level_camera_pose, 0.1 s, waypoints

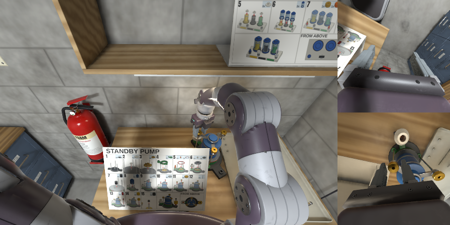R 153 584 466, -1 100 1, 92 0 40, 39. L -383 591 118, 1 100 0, -96 1 -28, 94. Base. Camera 769, 0 69 72, 100 0 0
R538646367499600501592500540039 L404648280501600500404501472094 B500500500

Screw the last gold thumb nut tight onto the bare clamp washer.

R538646367499600501592500539039 L404648280500600500404500472094
